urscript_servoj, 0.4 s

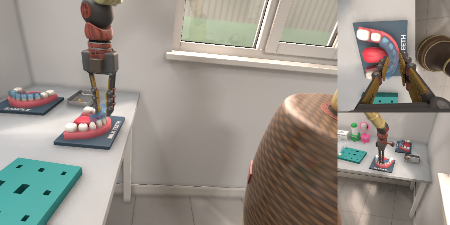R joints 1 32 35 74 0 39 -115, 667 -16 890, -1 -1 -100, -91 -41 1, 26. Torso joints 302. Camera 258 409 1153, 35 -84 -42, -90 -43 10
servoj([0.0252, 0.5638, 0.6185, 1.2845, -0.0068, 0.6749, -2.0106])
rq_move(205)
set_torso([0.302])

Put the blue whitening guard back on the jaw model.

servoj([0.0245, 0.5834, 0.6265, 1.2768, -0.0075, 0.6515, -2.0092])
rq_move(213)
